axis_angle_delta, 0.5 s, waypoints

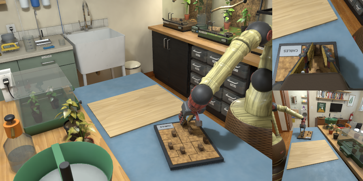R 455 208 836, 16 -58 -80, -97 -25 0, 27. Base. Camera 560 1257 1524, 11 -89 -44, -99 -9 -6

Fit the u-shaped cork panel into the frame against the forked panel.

position: 0.2 -0.3 6.8; rotation: 0.82 -0.55 -0.17 2.4; gripper: 6.7
base: 0.0 0.0 0.0
